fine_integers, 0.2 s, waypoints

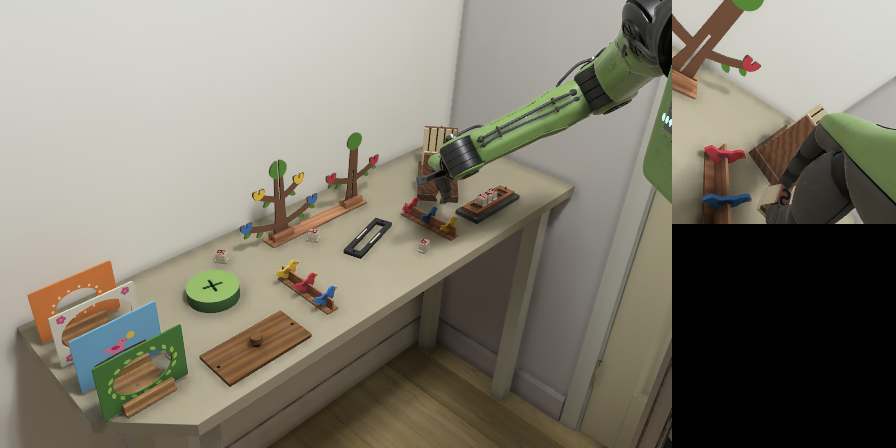R 230 -601 91, -21 -25 -95, 12 -97 23, 6, tips 15 31 124, 16 61 125, 7 44 63, -10 43 56. Base. Camera 577 650 818, -7 -84 -54, -100 8 2
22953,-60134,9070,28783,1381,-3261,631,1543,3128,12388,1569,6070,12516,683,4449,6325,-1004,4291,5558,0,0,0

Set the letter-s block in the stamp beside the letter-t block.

22870,-60056,9095,28800,1372,-3241,0,1658,4499,11941,1791,4681,12036,680,4457,6326,-1002,4294,5551,1044,-21,-454
